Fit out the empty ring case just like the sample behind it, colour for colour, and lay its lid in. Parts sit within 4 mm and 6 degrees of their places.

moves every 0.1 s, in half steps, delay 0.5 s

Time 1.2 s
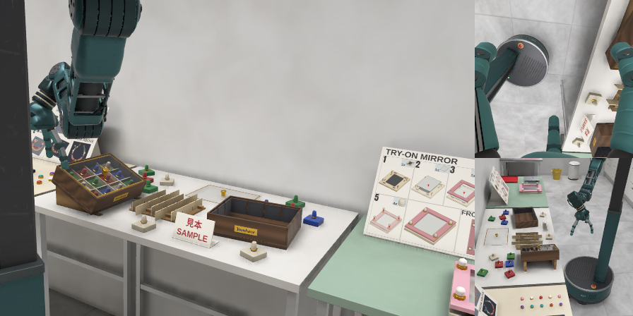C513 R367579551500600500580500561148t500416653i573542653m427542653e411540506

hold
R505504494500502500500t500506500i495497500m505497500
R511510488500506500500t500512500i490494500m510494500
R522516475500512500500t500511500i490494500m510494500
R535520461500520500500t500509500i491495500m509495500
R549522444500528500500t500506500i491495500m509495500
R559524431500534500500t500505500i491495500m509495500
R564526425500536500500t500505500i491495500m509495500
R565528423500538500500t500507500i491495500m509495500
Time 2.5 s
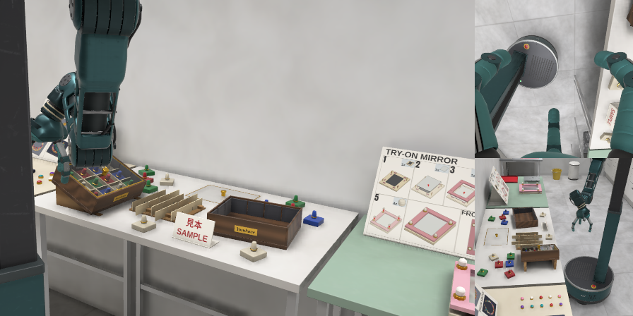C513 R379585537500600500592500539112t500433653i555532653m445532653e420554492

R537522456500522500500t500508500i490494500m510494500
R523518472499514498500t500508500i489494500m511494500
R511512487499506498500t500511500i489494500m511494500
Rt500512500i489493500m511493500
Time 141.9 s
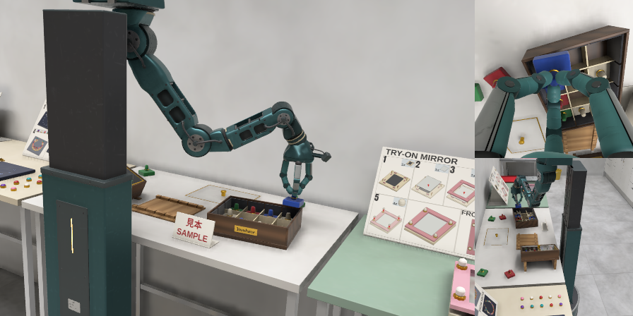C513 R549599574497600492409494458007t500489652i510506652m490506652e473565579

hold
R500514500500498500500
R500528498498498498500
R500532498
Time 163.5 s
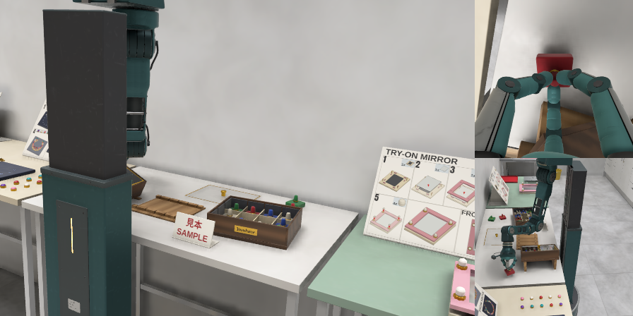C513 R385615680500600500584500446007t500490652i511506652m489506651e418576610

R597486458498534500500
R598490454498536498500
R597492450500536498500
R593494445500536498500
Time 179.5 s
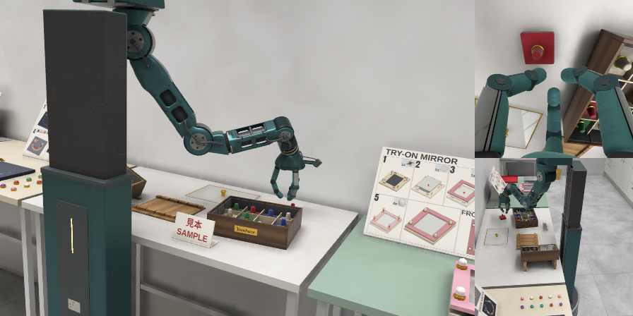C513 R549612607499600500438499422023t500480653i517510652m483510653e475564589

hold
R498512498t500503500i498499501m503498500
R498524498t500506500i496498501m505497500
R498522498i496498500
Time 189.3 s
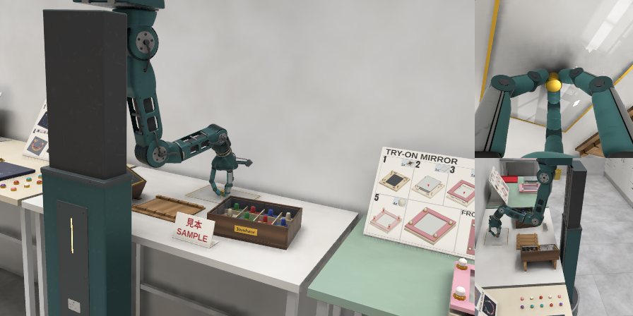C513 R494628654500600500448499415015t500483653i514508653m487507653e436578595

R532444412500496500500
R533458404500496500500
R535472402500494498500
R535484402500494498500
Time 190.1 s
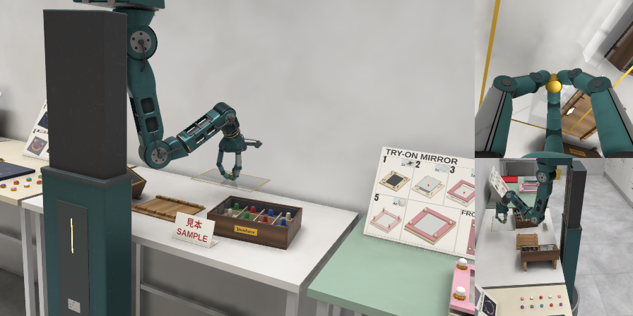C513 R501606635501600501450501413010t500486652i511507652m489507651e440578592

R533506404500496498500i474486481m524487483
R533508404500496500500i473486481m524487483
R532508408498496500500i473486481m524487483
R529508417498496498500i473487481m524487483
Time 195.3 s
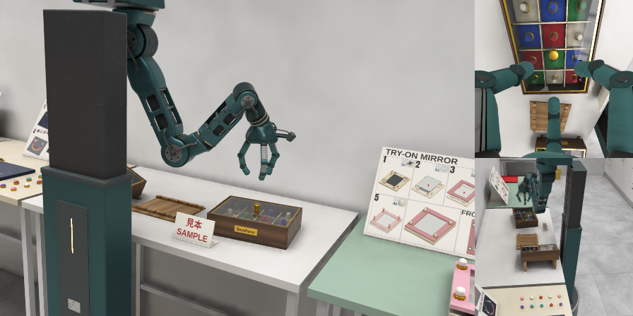C513 R522584574501600500420500440060t500462653i533519652m467519653e460572576

hold
hold
hold
hold
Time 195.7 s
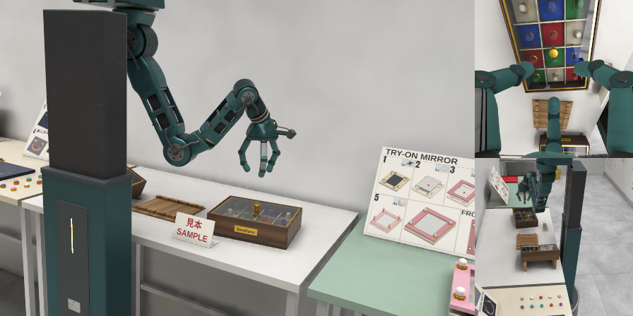C513 R522583574500600500419500442060t500462653i533519652m467519653e462571576

hold
hold
hold
hold
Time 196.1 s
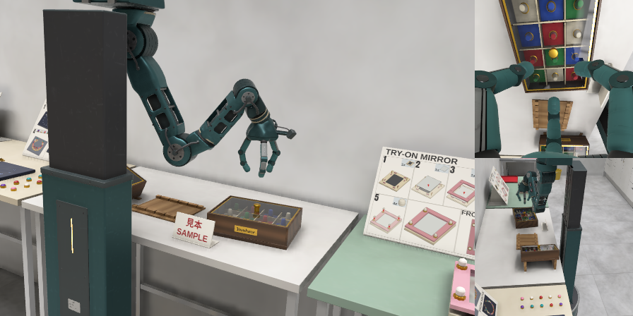C513 R522583574500600500419500442060t500462653i533519652m467519653e462571576

hold
hold
hold
hold
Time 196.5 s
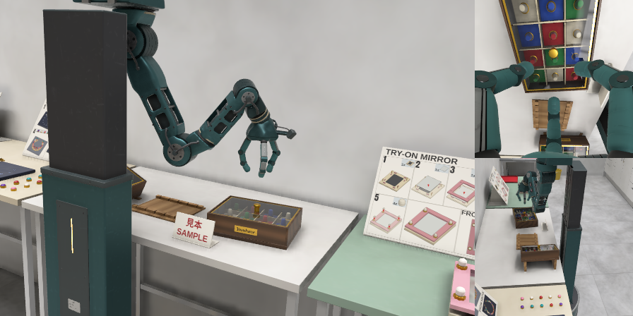C513 R522583574500600500419500442060t500462653i533519652m467519653e462571576

done
